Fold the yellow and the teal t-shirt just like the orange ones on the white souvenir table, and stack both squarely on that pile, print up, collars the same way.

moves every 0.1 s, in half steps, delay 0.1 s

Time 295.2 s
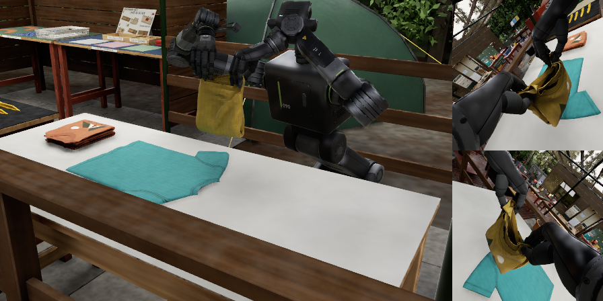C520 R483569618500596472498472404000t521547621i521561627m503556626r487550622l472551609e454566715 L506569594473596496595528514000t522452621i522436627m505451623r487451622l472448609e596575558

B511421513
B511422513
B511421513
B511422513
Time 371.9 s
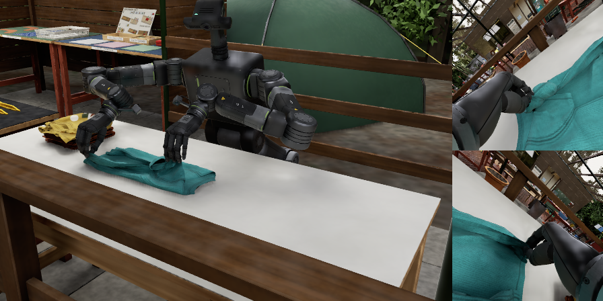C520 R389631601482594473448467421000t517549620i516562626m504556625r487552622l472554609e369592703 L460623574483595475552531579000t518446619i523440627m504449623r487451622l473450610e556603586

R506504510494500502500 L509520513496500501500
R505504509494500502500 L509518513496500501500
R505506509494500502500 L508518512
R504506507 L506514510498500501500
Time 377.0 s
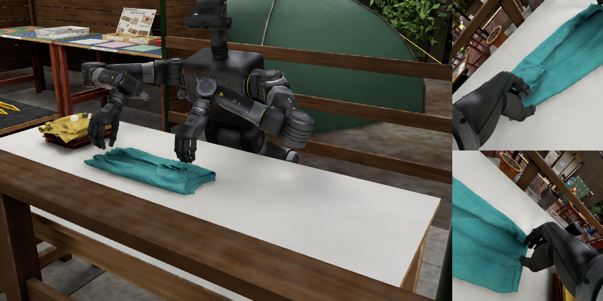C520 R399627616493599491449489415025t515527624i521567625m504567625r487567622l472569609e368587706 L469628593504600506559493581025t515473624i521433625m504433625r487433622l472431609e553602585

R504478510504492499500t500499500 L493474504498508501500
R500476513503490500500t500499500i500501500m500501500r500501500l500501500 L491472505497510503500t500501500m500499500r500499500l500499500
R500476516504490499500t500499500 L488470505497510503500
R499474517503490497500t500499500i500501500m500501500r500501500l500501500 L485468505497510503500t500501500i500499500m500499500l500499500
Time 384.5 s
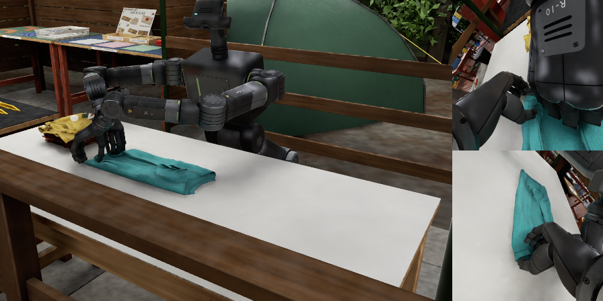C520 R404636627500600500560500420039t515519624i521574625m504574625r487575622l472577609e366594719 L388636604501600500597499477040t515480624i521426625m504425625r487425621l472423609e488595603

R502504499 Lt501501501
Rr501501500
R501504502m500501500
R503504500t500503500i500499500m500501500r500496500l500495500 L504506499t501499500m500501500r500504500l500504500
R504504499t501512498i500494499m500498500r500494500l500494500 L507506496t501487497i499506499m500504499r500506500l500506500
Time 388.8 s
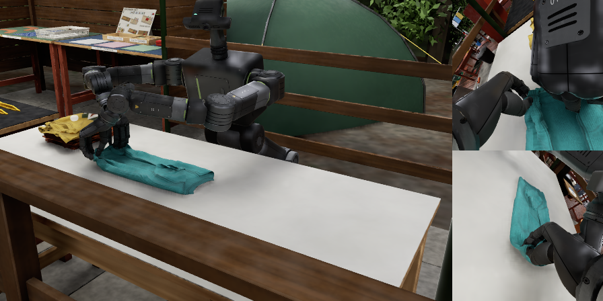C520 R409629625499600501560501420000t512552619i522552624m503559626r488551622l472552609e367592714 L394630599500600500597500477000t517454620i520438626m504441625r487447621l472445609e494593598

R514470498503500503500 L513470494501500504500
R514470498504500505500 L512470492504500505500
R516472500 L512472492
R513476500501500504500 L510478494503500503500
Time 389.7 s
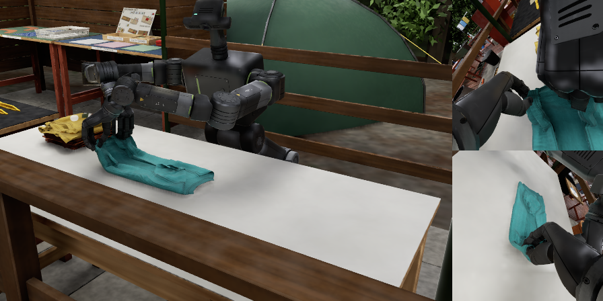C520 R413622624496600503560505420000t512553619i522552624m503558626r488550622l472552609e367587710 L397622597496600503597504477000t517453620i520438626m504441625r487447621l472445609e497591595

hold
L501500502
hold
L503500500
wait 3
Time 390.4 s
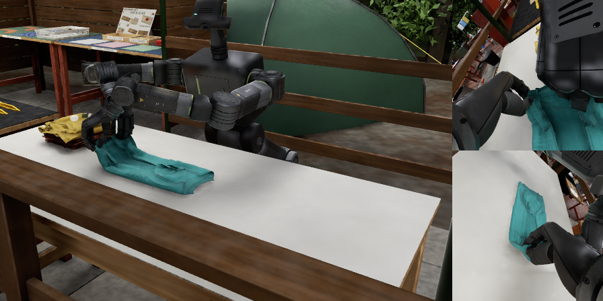C520 R413622624496600503560505420000t512553619i522552624m503558626r488550622l472552609e367587710 L397622597496600503597504477000t517453620i520438626m504441625r487447621l472445609e497591595

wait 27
R510484496500500503500 L509484498501500504500
R518470493502500506500 L516470491502500506500
R525460489504500507500e510468465 L522460486504500507500
R528460489505500506500 L525460486504500507500e521486487
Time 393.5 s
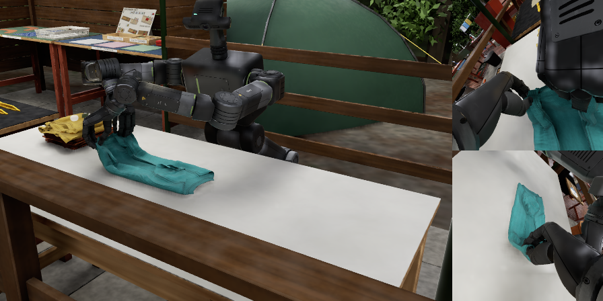C520 R415617623493600505560508420000t512553619i522552624m503558626r488550622l472552609e368584706 L399617595493600504597507477000t517453620i520438626m504441625r487447621l472445609e500590594

R531460487505500506500 L527460485504500507500
R532460485504500507500 L530456482504500507500
R537464481504500507500 L535462480507502508500
R538464480504500507500 L539464477507502508500
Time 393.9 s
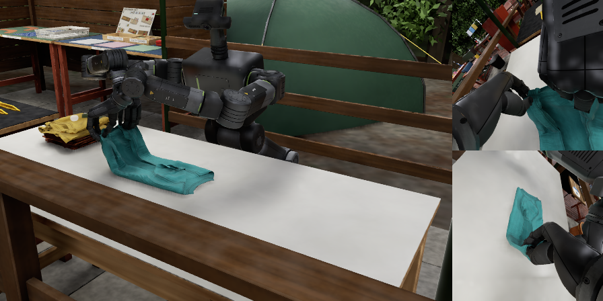C520 R420611620489599507559513420000t512553619i522552624m503558626r488550622l472552609e371579700 L404611593489599506597512478000t517453620i520438626m504441625r487447621l472445609e505588591

R543466476504500507500 L543466476505500509500
R546466474504500507500 L546466474505500509500
R550470470505500509500 L550468470505500509500
R556470467505500509500 L555472466507500508500
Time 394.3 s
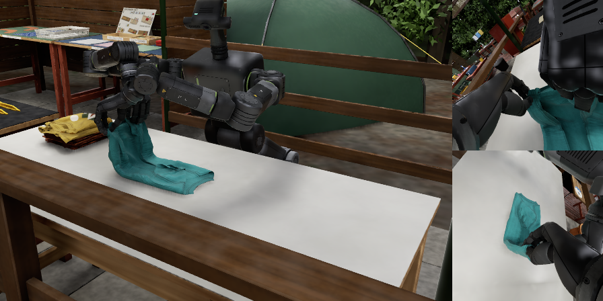C520 R430603614483598511558519421000t512553619i522552624m503558626r488550622l472552609e378571687 L413603586482598511595520478000t517453620i520438626m504441625r487447621l472445609e515589587

R561474463504500507500 L561474463508500509500e554506485
R562478462502500506500 L562480462506500510500
R562486462502500506500e554476443 L562486462505500509500
R561494463e553478449 L561496463505500509500
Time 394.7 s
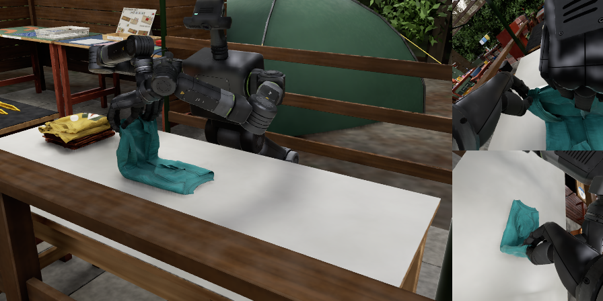C520 R442599606478597514557524422000t512553619i522552624m503558626r488550622l472552609e388566675 L425599578476596515594527479000t517453620i520438626m504441625r487447621l472445609e526591584

R561504463501500502500 L561504463507500508500
R562512462501500502500 L562512462507500508500
R561520463 L561518463505500506500
R558524466 L558522466504500507500
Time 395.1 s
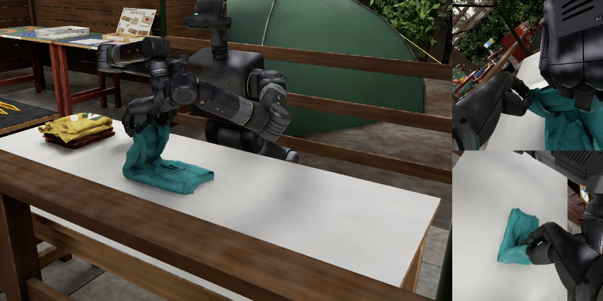C520 R452601599477596515557526422000t512553619i522552624m503558626r488550622l472552609e396564667 L435601572471594519592532480000t517453620i520438626m504441625r487447621l472445609e534595583

R552526468 L552526468502500506500
R546526474 L546530474504500505500
R540530476 L540532476504500505500e532520504
R535534480 L537534479504500505500
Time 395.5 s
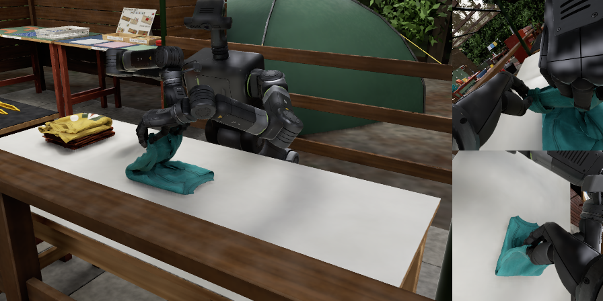C520 R463607592477596515557526422000t512553619i522552624m503558626r488550622l472552609e405566659 L445607565467592521591537481000t517453620i520438626m504441625r487447621l472445609e543601584

R532538483499500498500e527518479 L534536481503500503500
R528538484e524514485 L531538484503500503500
R524534488497500497500 L524534488
R519530491 L519530489
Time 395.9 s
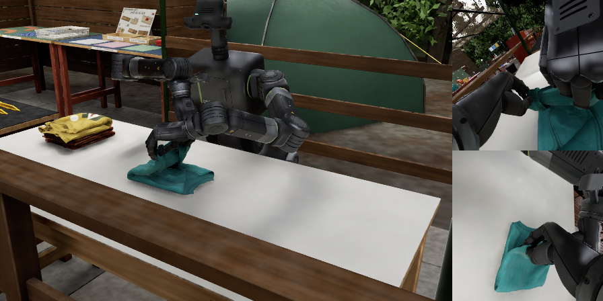C520 R469615588477596515557526422000t512553619i522552624m503558626r488550622l472552609e411569655 L452615561465591523590540482000t517453620i520438626m504441625r487447621l472445609e549605585

R515528493 L515528493
R512524492 L513526494
R512522495497500500500 L512522495
R511520498 L512520495498500501500
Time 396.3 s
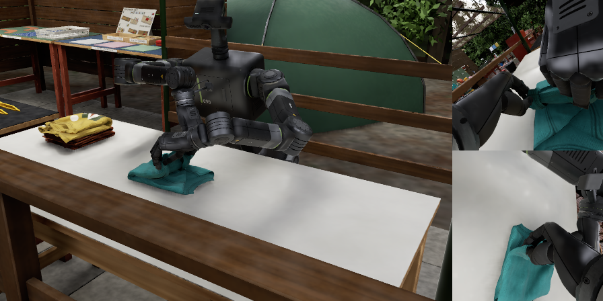C520 R472621586478597514557524422000t512553619i522552624m503558626r488550622l472552609e413573653 L455621558465591523590540482000t517453620i520438626m504441625r487447621l472445609e551608586

R509518498499500498500 L509516498
R506516498 L507516499
R504514499499500498500 L504514499
R503512500 L504512499
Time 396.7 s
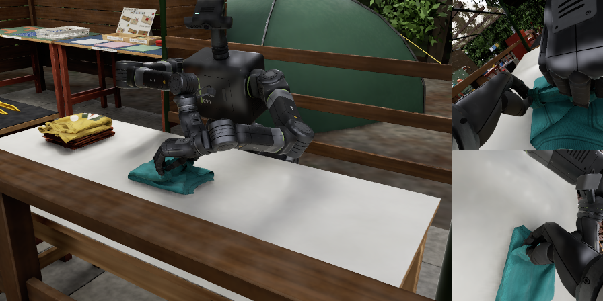C520 R474625585479597513558523422000t512553619i522552624m503558626r488550622l472552609e414576652 L457625557464590523590540482000t517453620i520438626m504441625r487447621l472445609e552610587

L501506502
hold
R500498503
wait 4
R498498504 L498496504
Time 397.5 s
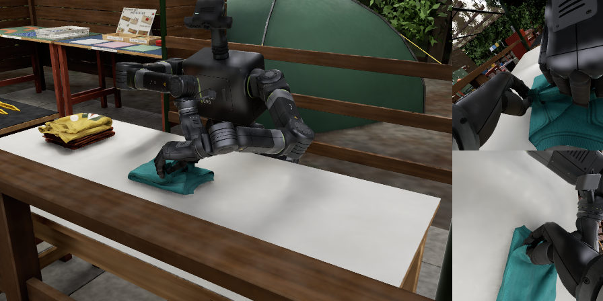C520 R474626585479597513558523422000t512553619i522552624m503558626r488550622l472552609e414576652 L457626557464591523590540482000t517453620i520438626m504441625r487447621l472445609e553611587

L497496505
R498498504
hold
hold
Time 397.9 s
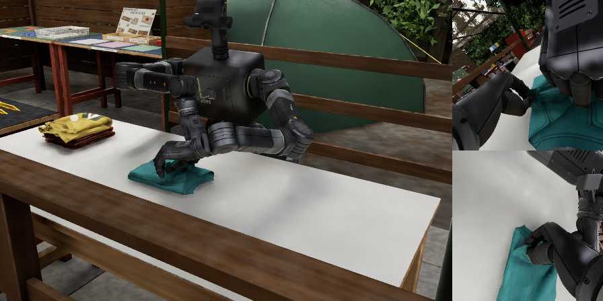C520 R474626585479597513558523422000t512553619i522552624m503558626r488550622l472552609e414576652 L457626557464591523590540482000t517453620i520438626m504441625r487447621l472445609e552611587

hold
R503502500 L503502500
R506506498500502497500 L507506496
R510512496 L510510494
R510512496497502497500 L510512494502500499500
R510510496497500497500 L510512496
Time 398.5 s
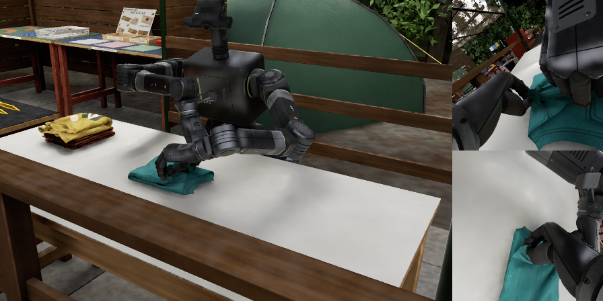C520 R476628584481597514557522421000t512553619i522552624m503558626r488550622l472552609e415578652 L458628556464590523590540482000t517453620i520438626m504441625r487447621l472445609e553611587

R507510496 L510510496
R507508496 L510508496
R509508498499500498500 L509506495
R507504499 L506504498
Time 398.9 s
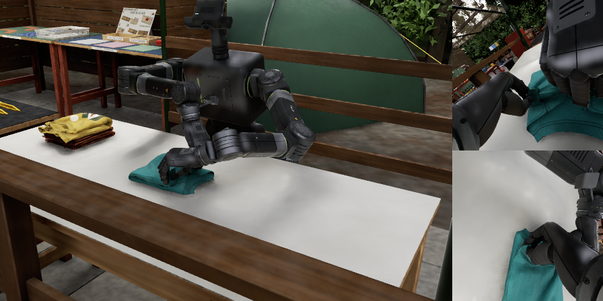C520 R478631582482598513557521421000t512553619i522552624m503558626r488550622l472552609e416580651 L460631555465591524590540482000t517453620i520438626m504441625r487447621l472445609e553612588

R504504499499500498500 L504504499
R503500500
hold
hold
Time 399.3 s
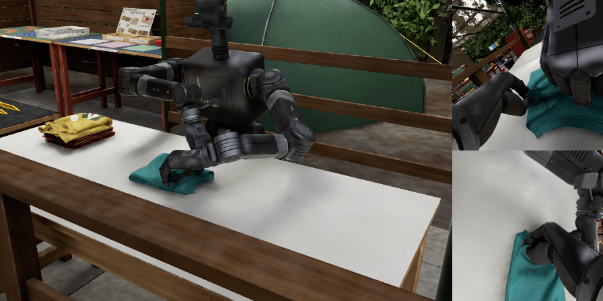C520 R479632582483598512558520421000t512553619i522552624m503558626r488550622l472552609e417581650 L461632554465591524590540482000t517453620i520438626m504441625r487447621l472445609e554613588

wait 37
R500498503499500498500i497483492 L501496502
R501498502t506513493i498488495m502490495r499503500l500502500 Lt501483491i500520492m500509496r500498501l500498500
R503498500t504494501i498501499m501499497r500508500l500507500 L503496500t499501500i501508497m500501499r500492501l500493500
Rt503479505i499511501m501505499r500512500l501509500 L504498502t498515504i501499499m500496500r501491500l500493500
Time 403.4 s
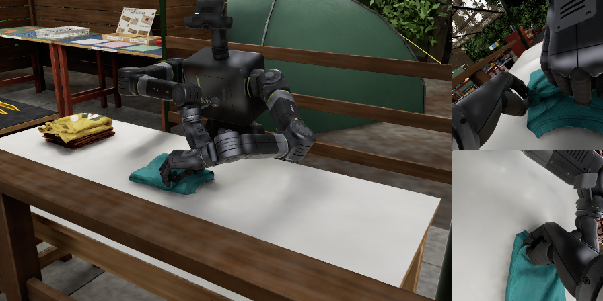C520 R479632582483598512558519421000t512553619i523551624m504558626r487551622l472553609e417581650 L461632554465591524590540482000t517453620i519438626m504441626r487446622l472444609e554612588

R503496500t504475506i499514501m500506499l500510500 L506498500499500498500t498518504i501497499m501495500r501492499l500490500
R503496500499500498500t505473507i499514502m501505500r500508500l500507500 Lt498517503i501495500m500495500r500494500
R504496499t502488503i499506501m500502500l500506500 L503496500t499508501i501497500m500498500
R504498499497500500500t500498500i500501500 L504496499499500498500t500501500
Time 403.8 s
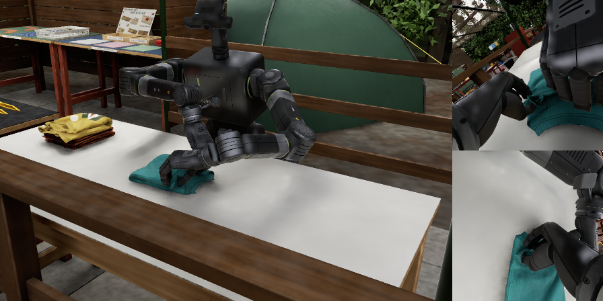C520 R480632581484598511558519421023t516528625i521565625m504565625r488563622l472564609e417581650 L462632554465591523590539482021t515472624i521435625m504436625r488436621l472434609e554612588

R504498499497500500500t499503500i500498500 L504496499497500497500i500501500
R506498500499500498500i500499500l500501500 L506496500496500495500i499500500r500499500
R507496499499500498500 L506496500496500495500
R509496498497500497500 L507496499496500495500
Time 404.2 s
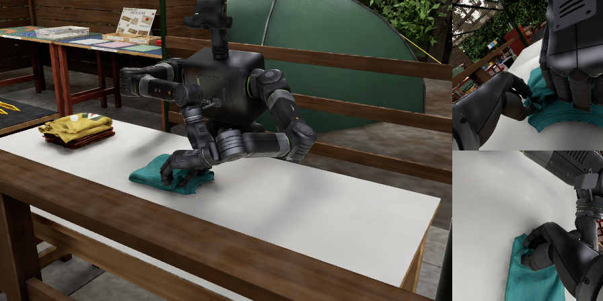C520 R481632580485598510558517420021t515529625i521565625m504565625r488565622l472567609e418581650 L464632553468592521591536481021t515471624i521435625m504436625r487435622l472433609e555611588

R509496498 L507496496496500495500
R507498496t500499500m500501500r500501500l500501500 L507496496495500494500t500501500m500499500l501499500
R509496498497500497500 L507496496495500494500
R510496496i500501500e507498496 L509496498496500493500i501499500r500499500l500499500
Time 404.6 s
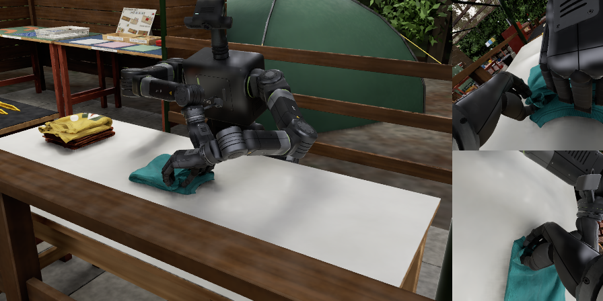C520 R483631579486599509558515420022t515528625i521565625m504565625r487566622l472568609e419582649 L465631551471594519592532480022t515472624i520435625m504435625r487435622l473433609e555610587

R509494498499500496500e507496496 L510496496496500493500e500486494
R509494495499500496500r500501500 L510494496496502493500
R509490495497502497500 L512490495496502495500
R510494496497502497500l500501500 L509494498496502495500m500499500l500499500
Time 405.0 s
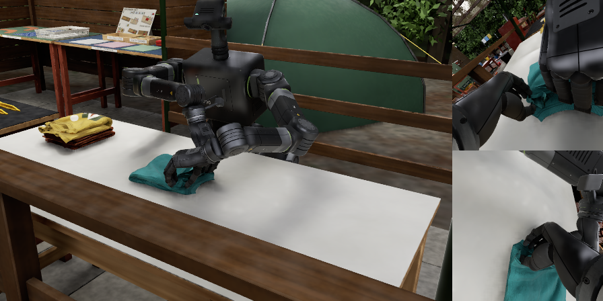C520 R485631578489599508558513420023t515528625i521566625m504566625r487566622l472568609e421581649 L468631550475595517594528478023t515472624i521434625m504435625r487434622l472432609e555607586

R509492498497502497500 L510492496496500495500
R507490496496504495500t500499500i500501500m500501500 L510490496495500494500t500501500i500499500m500499500r500499500
R507488496 L510490496495502494500
R507488499496504498500t500498500i500502500m500502500r500502500l500501500 L507488496496504495500t500502500i500498500m500498500r500498500l500498500
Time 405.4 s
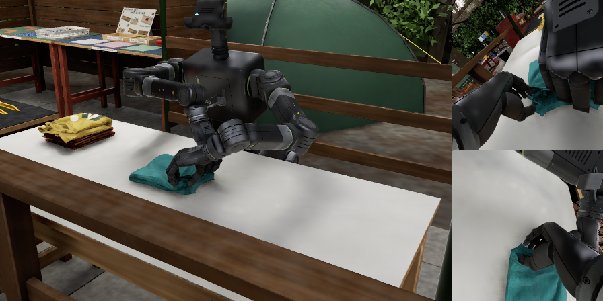C520 R487629576491599506557510418024t515528625i521566625m504566625r487567622l472569609e421581649 L470630549479597514594524477024t515472624i521434625m504434625r487433622l472431609e556606586

R507486499496506498500l500502500 L507486496496504495500t500502500
R506484500497508497500t500498500m500502500 L507482496495504494500t500503500i500498500m500498500r500498500l500497500
R506480500497510497500i500502500m500502500r500502500l500502500 L507478496495506494500t500502500
R506476500497510497500t500498500 L507476496493508495500t500502500i500498500m500498500r500498500l500498500
